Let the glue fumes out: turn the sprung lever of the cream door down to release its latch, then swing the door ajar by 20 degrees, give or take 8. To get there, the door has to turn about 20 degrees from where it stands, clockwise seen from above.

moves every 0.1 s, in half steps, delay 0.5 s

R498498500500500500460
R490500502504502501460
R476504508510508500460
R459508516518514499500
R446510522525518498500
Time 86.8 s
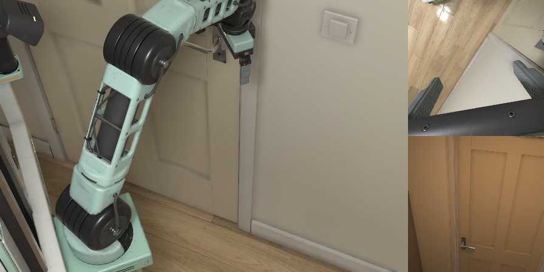C554 R509808524500600500465500594110e464722457

R437514527531522499466
R433514530533524499500
R433516530535524499500
R432516532535524499500
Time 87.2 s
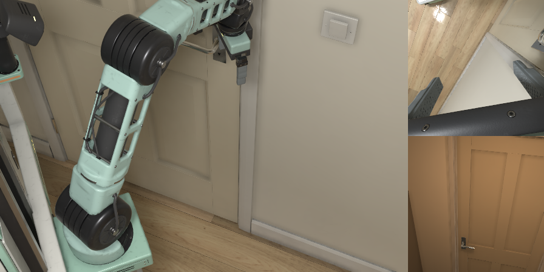C554 R505809526500600506469494595086e462720455

R434516534535524499500
R436516536535524499500
R438518537535526499500
R440520537535526499500
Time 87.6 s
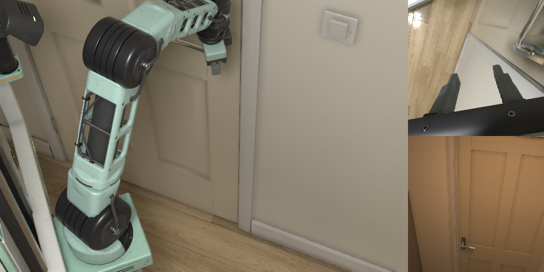C554 R493813532504596527484474595052e455716450

R443522542535524497500
R445526544533524497500
R452528549533524499500
R459530552535524499500
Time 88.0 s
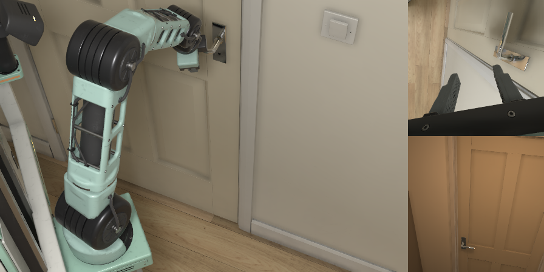C554 R481816539510588547499453588052e449714447

R476530551533524499500
R486530548529522498500
R498526540525518498500
R503520531518512499500
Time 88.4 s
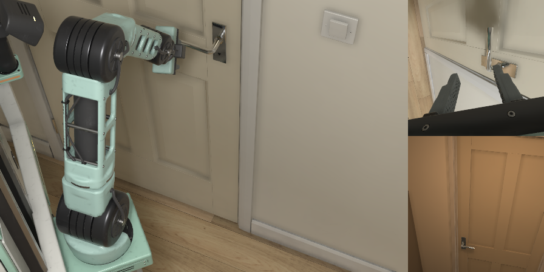C554 R470821547520575563513434574052e441715454

R503510517510506500500
R503502507504504499500
hold
R498498500
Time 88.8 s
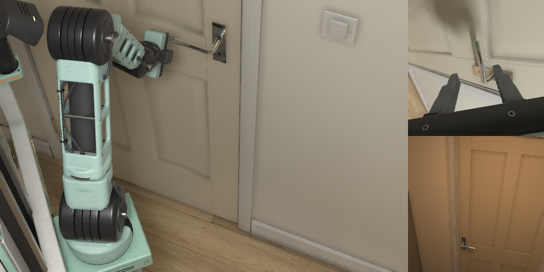C554 R467827556530563572522422559052e438719464

hold
R501502504
R515514521
R528530541
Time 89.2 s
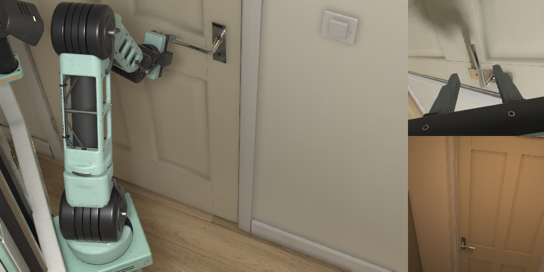C554 R468829559534557574523418553052e437723471

R541548559
R544554568
R542554567
R535546558
R525536546502502500500
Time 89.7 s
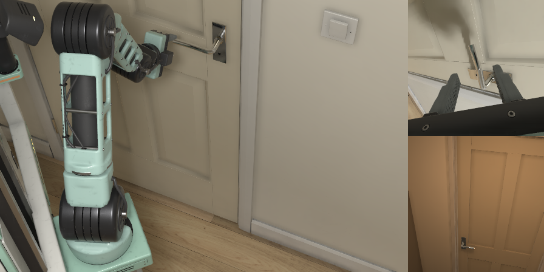C554 R470830562534557574523418552052e439726475

R515524531
R506512515
R501502504
hold
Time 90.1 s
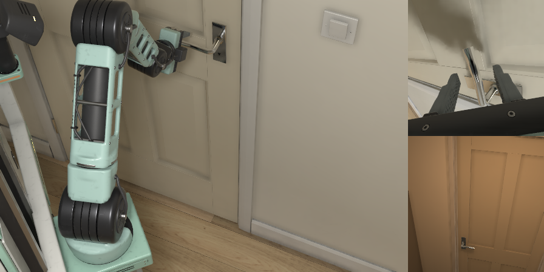C554 R478841574534558574523418553052e446737488

R498498500500500500460
R498498498500500500460
R498498498500500500460
hold
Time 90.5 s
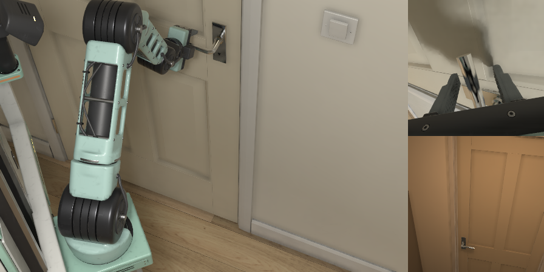C554 R481846580535557574524418552052e447741491

R498498500500500500475
R500496502500500500500
hold
hold
hold
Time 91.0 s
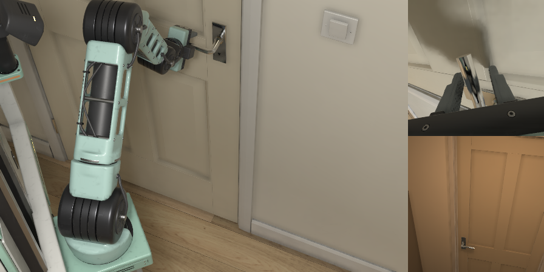C554 R481846580535557574524418552017e447741491

hold
hold
Re523500494
Re542500490
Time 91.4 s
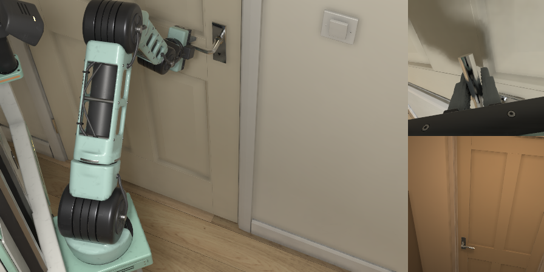C554 R481846580534558574523418553016e447741491

Re552500488
Re552502488
Re555506486
R500498502502502500500e542508490
R502504500497502493500e512508504
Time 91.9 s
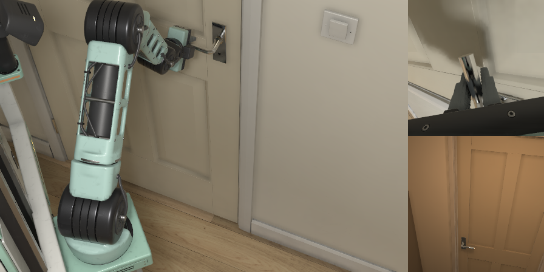C554 R481846580535558574522418553016e450741490

R504512501493504483500
R506520499490504474500
R509522497489504468500
R510524498487504466500
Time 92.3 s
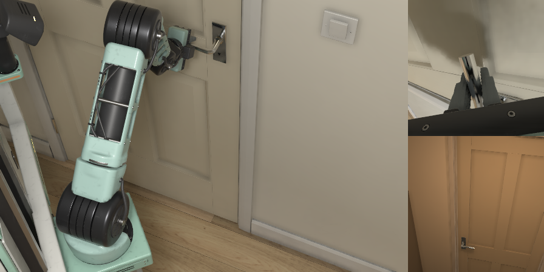C554 R481846580535558574521418554016e459741488

R511524496487504466500
R513522496487502466500
R515522494487502466500
R515522494487502466500
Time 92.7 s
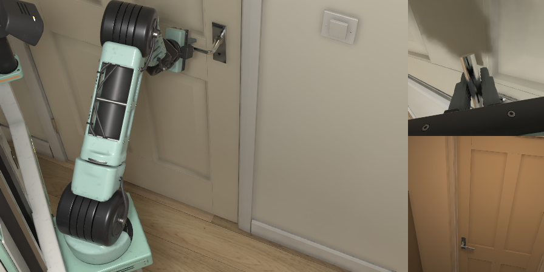C554 R482848579544557570509420560016e452743492

R515520494487502468500
R515516494490502472500
R509514493493502479500
R500508486498504488500
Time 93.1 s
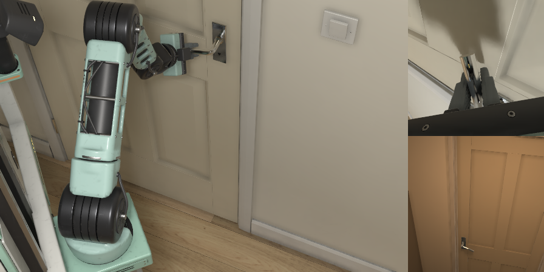C554 R484852578556552564491427568016e443748498

R490506474501506496500
R480504458502510498500
R470502447502512500500
R459500437505514505500
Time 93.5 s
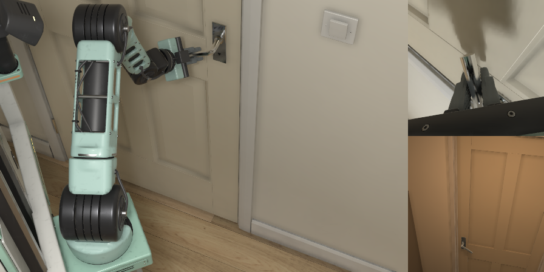C554 R486855577566546560478436574016e437753502

R448498431508516513500
R440492430515516523500
R437490436518514529500
R440486444521512532500
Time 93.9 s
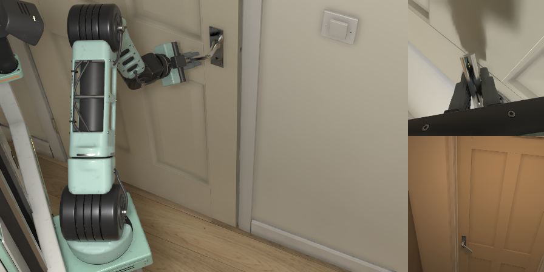C554 R483855571569545556480437575016e434752502

R443486453521512532500e495460465
R446484457523510532500e496462463
R444484457523510532500
R442482455523512532500
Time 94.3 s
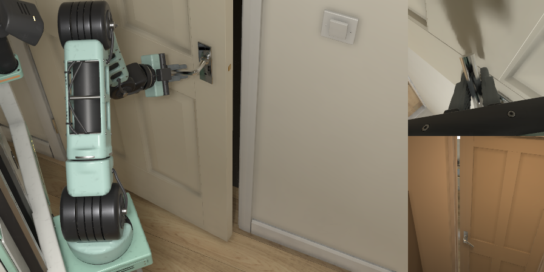C554 R473853557569549553496429571016e431745496

R440484454523512532500
R442486455522512528500
R444488457519510523500
R449494462514508516500
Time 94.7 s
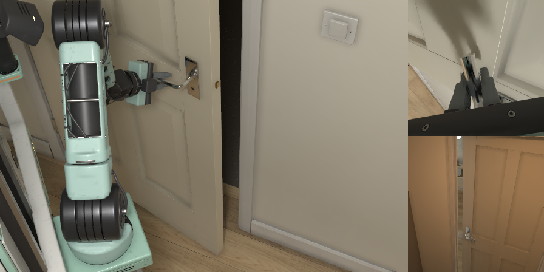C554 R463849548563554556517421559016e431737489

R460498471508506511500
R474498484507506509500
R483498493
R490498498505504507500
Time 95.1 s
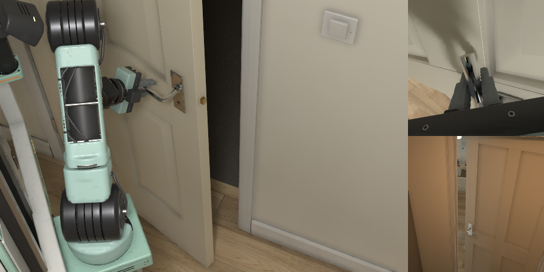C554 R452846539559557558535418545016e429731482

hold
hold
hold
R495498505505502507537
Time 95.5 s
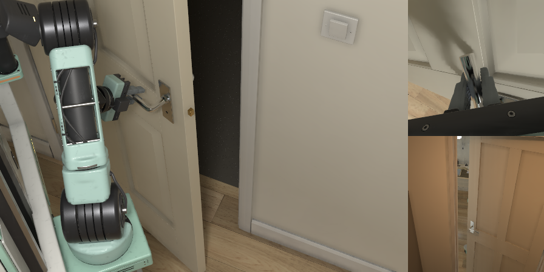C554 R447846534559557558537418543016e426730481

hold
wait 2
R498498498
hold
R495494495
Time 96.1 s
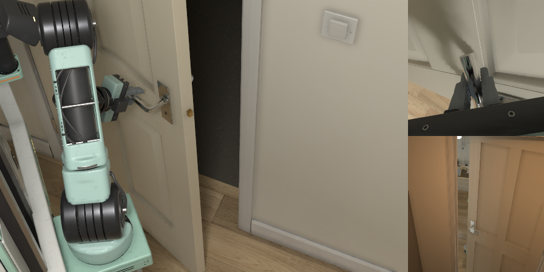C554 R447846534559557557538418543018e426730481

R484486485e504490488
R479480480e512488486
R486486486e521494493
Re526502504
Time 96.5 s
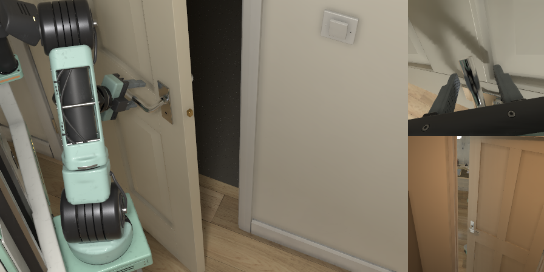C554 R446845534558558558540418541053e427730481

R498498498500500500540e527506508
R484484485500500500540e515494492
R463464464500500500540e507478469
R449450450500500500540e501470454
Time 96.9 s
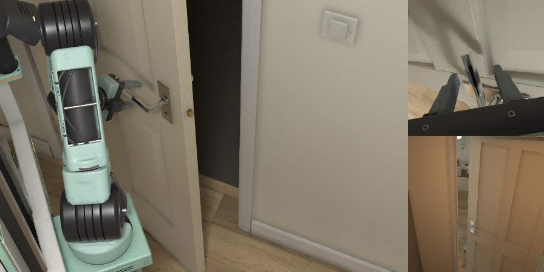C554 R443843531558558558540418541053e429728478

R448448447500500500540e487466443
R456456455500500500540e476468444
R468470469500500500517e478478458
R486486486
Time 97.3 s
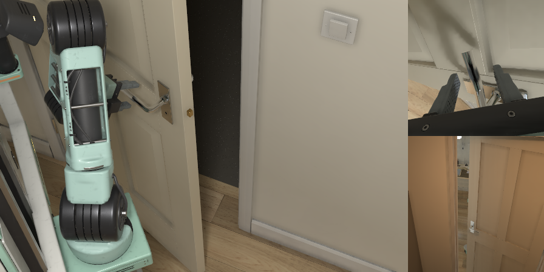C554 R440840528558558558540418541053e432726477

hold
hold
R498500500
hold
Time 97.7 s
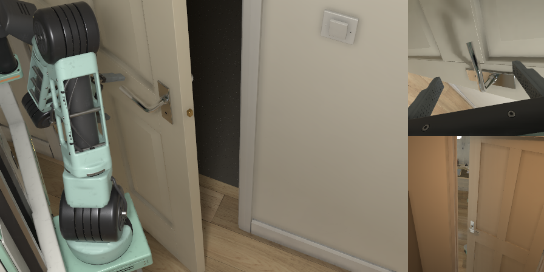C554 R432831519557557558540418541110e429720466

hold
hold
hold
hold
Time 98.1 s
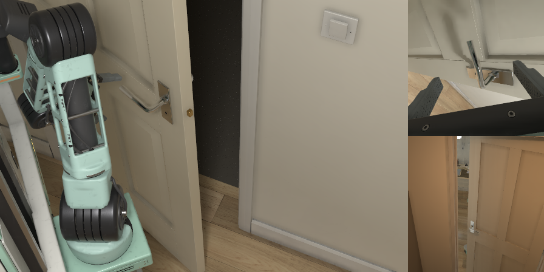C554 R431831519558558558540418541110e429720466

hold
hold
hold
hold
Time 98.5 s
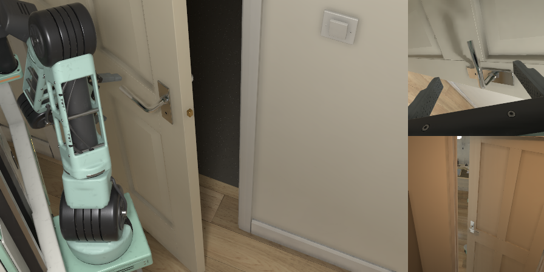C554 R431831519558558558540418541110e429720466

hold
hold
hold
hold
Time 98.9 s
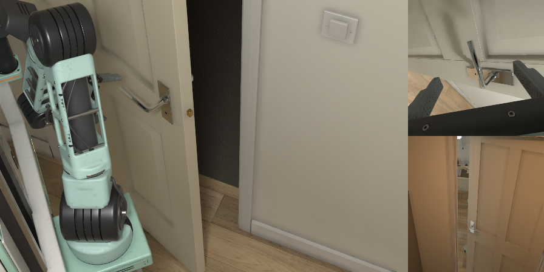C554 R431831519558558558540418541110e429720466

done
